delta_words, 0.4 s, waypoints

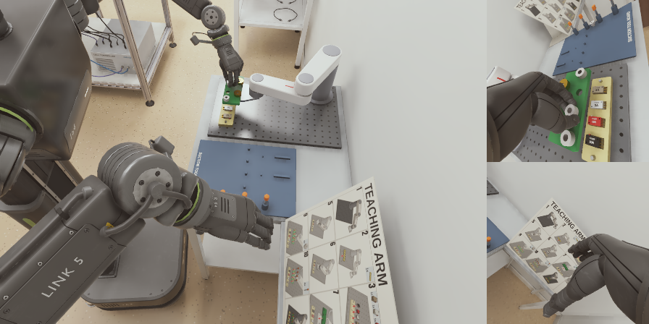R -6 452 187, 0 100 0, 100 0 5, 81, tips 13 -10 103, 18 89 104, 3 90 105, -11 90 102, -24 88 86. L -31 692 807, 2 100 -2, -56 2 83, 11, tips 12 -27 104, 20 -51 105, 5 -51 105, -9 -36 47, -18 -35 43. Base. Camera 807, 2 82 57, 100 -2 0

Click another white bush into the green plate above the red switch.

R right 0t500500500 L right 1 up 6 tipaway 1 tipleft 1 open 6t500504500i500496500m500497500r500500500l500500500 B500500500
